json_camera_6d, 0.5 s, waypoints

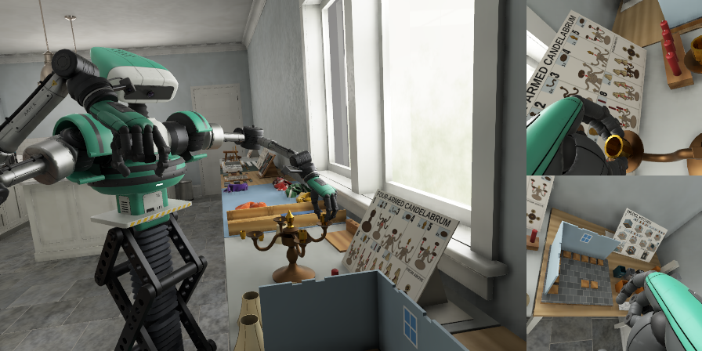R -221 -5 618, 8 98 16, 92 -1 -39, 40, tips 15 9 117, 15 85 118, 6 43 74, -10 40 66, -22 39 59. L 209 142 1175, 8 98 16, -66 -6 75, 20, tips 14 -30 124, 24 -65 125, 6 -66 125, -10 -40 63, -21 -39 57. Base. Camera 538, -8 -98 -16
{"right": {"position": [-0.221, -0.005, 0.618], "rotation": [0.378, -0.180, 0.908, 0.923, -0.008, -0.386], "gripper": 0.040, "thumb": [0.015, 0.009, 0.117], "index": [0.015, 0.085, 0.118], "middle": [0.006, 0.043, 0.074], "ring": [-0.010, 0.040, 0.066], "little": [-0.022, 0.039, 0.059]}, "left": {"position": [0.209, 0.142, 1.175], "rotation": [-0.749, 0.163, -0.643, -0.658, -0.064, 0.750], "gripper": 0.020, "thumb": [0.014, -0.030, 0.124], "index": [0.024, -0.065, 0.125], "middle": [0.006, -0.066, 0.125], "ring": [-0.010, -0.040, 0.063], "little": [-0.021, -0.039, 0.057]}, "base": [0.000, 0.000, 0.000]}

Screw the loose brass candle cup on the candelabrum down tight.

{"right": {"position": [-0.221, -0.005, 0.618], "rotation": [0.378, -0.180, 0.908, 0.923, -0.008, -0.386], "gripper": 0.041, "thumb": [0.015, 0.009, 0.117], "index": [0.015, 0.084, 0.118], "middle": [0.006, 0.044, 0.073], "ring": [-0.010, 0.040, 0.066], "little": [-0.021, 0.039, 0.059]}, "left": {"position": [0.211, 0.142, 1.175], "rotation": [-0.927, 0.129, -0.351, -0.366, -0.123, 0.922], "gripper": 0.005, "thumb": [0.019, -0.058, 0.113], "index": [0.022, -0.051, 0.120], "middle": [0.005, -0.051, 0.119], "ring": [-0.010, -0.040, 0.059], "little": [-0.021, -0.040, 0.053]}, "base": [0.000, 0.000, 0.000]}
